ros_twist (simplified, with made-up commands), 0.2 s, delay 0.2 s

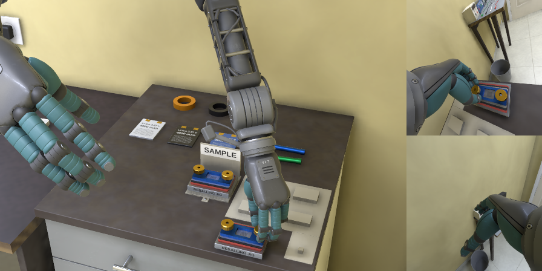R 571 -60 1243, 46 52 -72, 81 -58 10, 96, tips 15 -12 123, 21 106 124, 4 106 125, -13 107 122. L 534 319 848, -1 0 -100, -86 52 1, 27, tips 15 -26 125, 24 -68 126, 6 -67 125, -10 -40 66. Base. Camera 966 -362 1547, -54 65 -53, 77 64 -1

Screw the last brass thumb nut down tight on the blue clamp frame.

right_twist: {linear: {x: 0.000, y: 0.000, z: 0.000}, angular: {x: 0.00, y: 0.00, z: 0.00}}
right_gripper: {position: 0.096}
right_thumb: {thumb_x: 0.000, thumb_y: 0.000, thumb_z: 0.000}
right_index: {index_x: 0.000, index_y: 0.000, index_z: 0.000}
right_middle: {middle_x: 0.000, middle_y: 0.000, middle_z: 0.000}
right_ring: {ring_x: 0.000, ring_y: 0.000, ring_z: 0.000}
left_twist: {linear: {x: 0.005, y: -0.003, z: 0.000}, angular: {x: 0.00, y: 0.01, z: 0.87}}
left_gripper: {position: 0.026}
left_thumb: {thumb_x: 0.000, thumb_y: 0.000, thumb_z: 0.000}
left_index: {index_x: 0.000, index_y: 0.000, index_z: 0.000}
left_middle: {middle_x: 0.000, middle_y: 0.000, middle_z: 0.000}
left_ring: {ring_x: 0.000, ring_y: 0.000, ring_z: 0.000}
cmd_vel: {linear: {x: 0.000, y: 0.000}, angular: {z: 0.00}}
